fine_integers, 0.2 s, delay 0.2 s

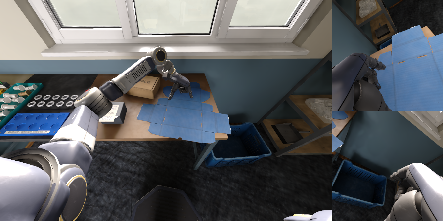R 341 -477 263, 0 0 -100, 100 0 0, 72, tips 15 -12 123, 16 105 124, 6 44 74, -10 40 67, -22 39 60. L 574 15 134, -12 -3 -99, -29 96 1, 72, tips 15 12 123, 16 -106 124, 6 -44 74, -10 -40 66, -22 -39 60. Base. Head 10 50. Camera 109 12 575, 63 11 -77, 17 -99 0
34064,-47739,26276,-22189,-22197,-1,7183,1510,-1230,12299,1560,10545,12383,590,4361,7434,-1019,4038,6666,-2157,3912,5982,57382,1511,13408,4424,-29836,193,7193,1515,1229,12299,1556,-10552,12380,614,-4376,7433,-1022,-3970,6637,-2162,-3888,5983,0,0,0,1729,8742

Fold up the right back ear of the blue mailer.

34069,-47750,26275,-22185,-22195,-3,7176,1492,-1200,12307,1574,10563,12423,590,4359,7423,-1022,4045,6641,-2080,3868,5949,57337,4544,11905,4968,-28956,509,7178,1507,1202,12308,1573,-10567,12421,613,-4375,7423,-1029,-3955,6597,-2137,-3887,5966,-3,2,-2,1713,8740
